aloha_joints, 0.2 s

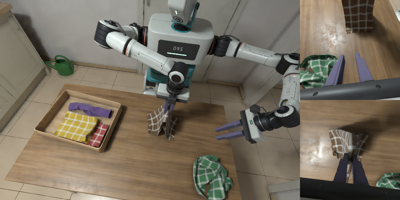R joints 120 12 -108 94 -61 78 -102, 414 -7 168, 0 0 -100, 6 100 0, 12. L joints 112 59 -113 87 -46 74 -73, 491 237 160, -2 -57 -82, -100 4 0, 30. Torso joints 305. Base. Camera 829 -77 800, -59 -3 -80, -14 99 6
[1.948, 1.022, -1.973, 1.513, -0.795, 1.288, -1.267, 0.23, 2.094, 0.211, -1.882, 1.648, -1.065, 1.369, -1.776, 0.10, 0.305, 0.000, 0.000, 0.000]

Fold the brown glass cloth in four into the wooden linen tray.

[1.948, 1.023, -1.973, 1.515, -0.795, 1.288, -1.267, 0.23, 2.122, 0.218, -1.864, 1.632, -1.037, 1.403, -1.745, 0.04, 0.305, 0.000, 0.000, 0.000]
